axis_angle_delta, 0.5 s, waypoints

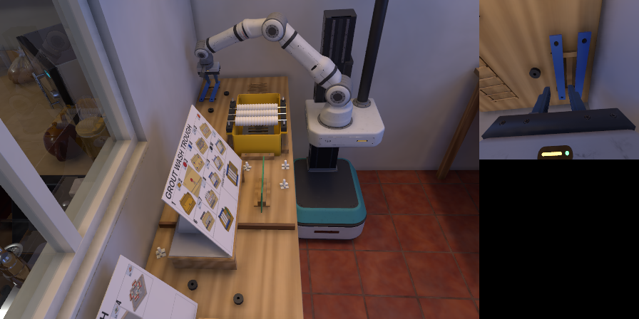R -167 -620 92, -35 4 -94, -6 -100 -2, 35. Base. Camera 1406 -283 964, -73 -11 -67, -8 99 -8

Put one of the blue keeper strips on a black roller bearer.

position: 0.6 -0.2 -6.4; rotation: -0.97 -0.01 0.26 0.9
base: 0.0 0.0 0.0
